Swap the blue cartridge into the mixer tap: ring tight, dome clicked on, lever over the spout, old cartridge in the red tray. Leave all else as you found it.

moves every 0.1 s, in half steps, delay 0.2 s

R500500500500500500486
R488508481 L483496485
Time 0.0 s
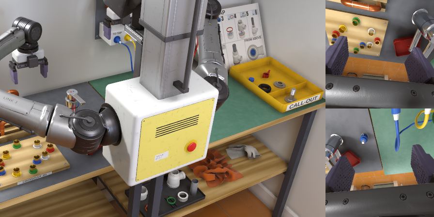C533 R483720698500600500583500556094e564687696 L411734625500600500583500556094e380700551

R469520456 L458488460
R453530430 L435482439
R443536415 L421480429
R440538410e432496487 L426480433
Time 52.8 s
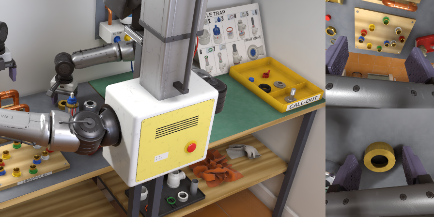C533 R433793675500600500402500519068e512727685 L390728606500600500583500556094e380706529

R500500500500500500467
hold
hold
hold
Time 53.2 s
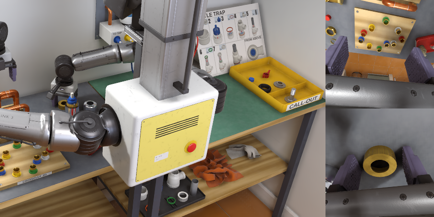C533 R433794675500600500402500519063e512728685 L390728606500600500583500556094e380706529

hold
hold
hold
hold
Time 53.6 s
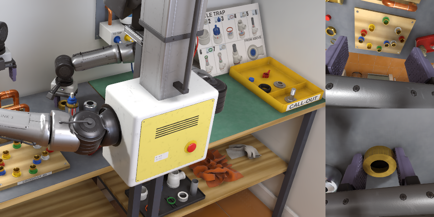C533 R433794675500600500402500519047e512728685 L390728606500600500583500556094e380706529

R500466500
R499432498500498500500e504454502
R501412497500490500500
R503408491500478500500
R511410476500452500500
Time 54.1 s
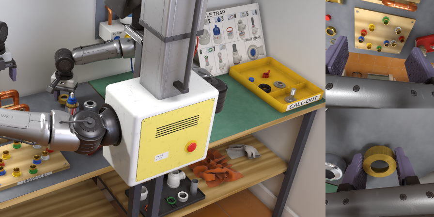C533 R433781674500600500401500515047e513720686 L390728606500600500583500556094e380706528

R515414464499426498500e510450501
R519428455499406498500e510460501
R523444450500394500500e512476504
R523460447500390500500e509484503
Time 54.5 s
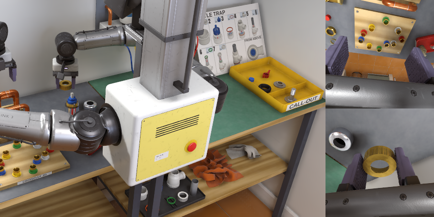C533 R436763667500600500407500464047e516710686 L390728606500600500583500556094e380706528

R523470447499390498500e506488501
R521476448499390498500e503496501
R521482451500390500500e500500500
R520492454500398500500e500502500
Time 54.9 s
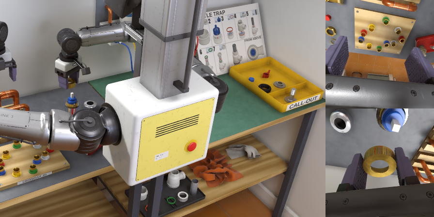C533 R441755655500600500465500406047e517707687 L390728606500600500583500556094e379706528

R518504458500414500500e497508499
R512530474499444498500e496520500
R504550488499474498500
R501550497
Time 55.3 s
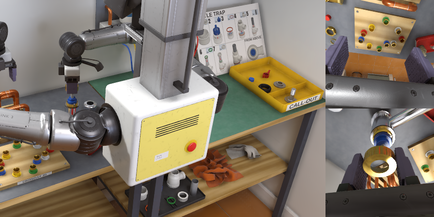C533 R445757647500600500527500404047e516709687 L390728606500600500583500556094e379706528

R500536500
R500520500
hold
hold
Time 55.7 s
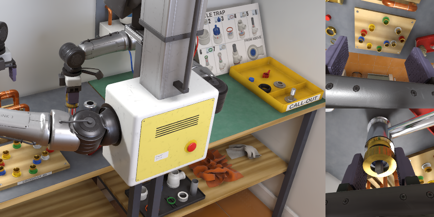C533 R445765646500600500530500405047e516714687 L390728606500600500583500556094e380706528

hold
R500502500
R500506500
R500510500
R500512500
R500512500
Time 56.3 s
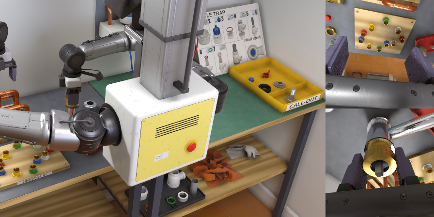C533 R445766646500600500530500405047e516715687 L390728606500600500583500556094e380706528

R500508500
hold
R502504499500498500500
hold
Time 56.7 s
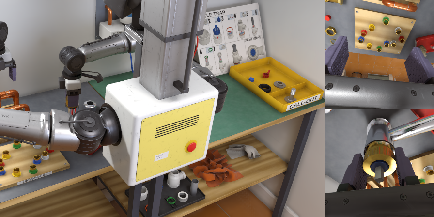C533 R445768646500600500530500405047e516716687 L390728606500600500583500556094e380706528

R502504499500500500500
R500504500500530500500
R500504500500578500500e499490498
R500504500500608500500
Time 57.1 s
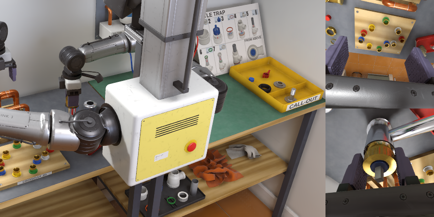C533 R445768646500600500528500404047e516716687 L390728606500600500583500556094e379706528

R502504499500616500500
R502504499500616500500
R502504499500618500500e499490498
R502504499500618500500
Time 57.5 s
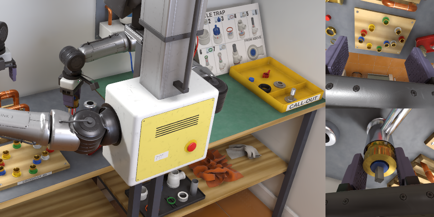C533 R445768647500600500451500413047e516715687 L390728606500600500583500556094e379706528

R502504499500616500500
R501504497500616500500e499492498
R499504498500618500500
R499504498500618500500e498488497
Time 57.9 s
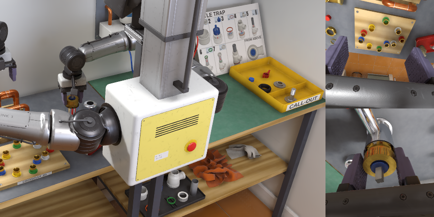C533 R445768647500600500402500482047e516712687 L390728606500600500583500556094e379706528

R499504498500616500500
R499504498500616500500e497484495
R499504498500616500500
R499504498500616500500
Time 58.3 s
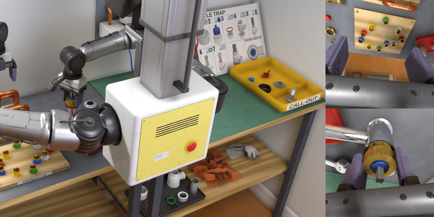C533 R445768647500600500423500564047e516709686 L390728606500600500583500556094e379706528

R499504498500618500500
R497504499500618500500e496484493
R497504499500616500500
R498504501500616500500
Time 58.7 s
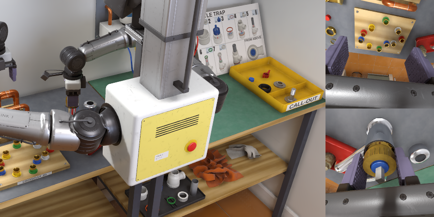C533 R445768646500600500501500600047e515706686 L390728606500600500583500556094e380706528

R498504501500618500500e500482496
R498504501500618500500
R498504501500616500500
R498504501500616500500e497480492
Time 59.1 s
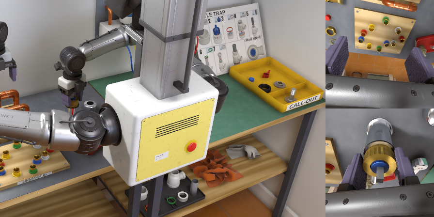C533 R445768646500600500578500563047e515703685 L390728606500600500583500556094e379706528

R498504501500618500500
R498504501500618500500
R500504500500616500510e499478491
R500504500500586500500
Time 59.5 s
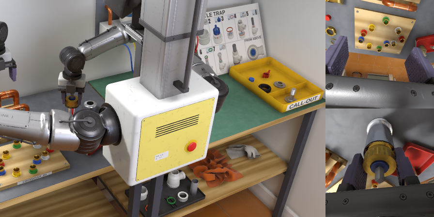C533 R445768646500600500598500480047e514699683 L390728606500600500583500556094e379706528

R501504502500540500500
hold
R500502500
hold
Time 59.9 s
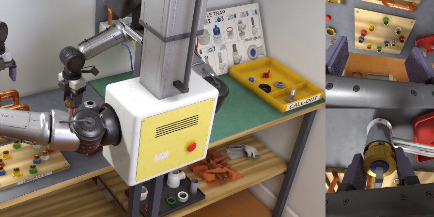C533 R445769646500600500576500435055e514696682 L390728606500600500583500556094e379706528

hold
hold
R500500500500452500500
R500500500500402500500e503516508
R500500500500386500500
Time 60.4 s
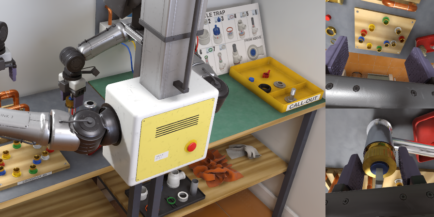C533 R445769646500600500585500447057e514697682 L390728606500600500583500556094e380706528

R500500500500384500500
R500500500500384500500e503520508
R500500500500384500500
R500500500500384500500
